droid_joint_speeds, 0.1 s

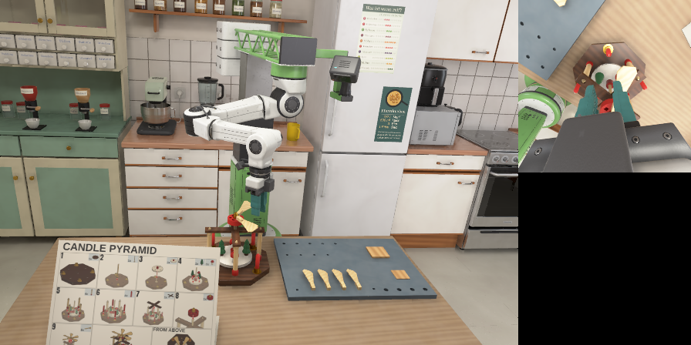R joints 87 81 -95 129 80 -91 1, 702 -217 250, 1 2 -100, 66 -75 0, 26. Torso joints 529. Base. Camera 1811 -602 834, -88 30 -36, 30 95 6

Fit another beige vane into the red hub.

[-0.32, -0.04, -0.11, -0.11, -0.07, 0.07, -0.49, 0.72, 0.005, 0.000, 0.000, 0.00]
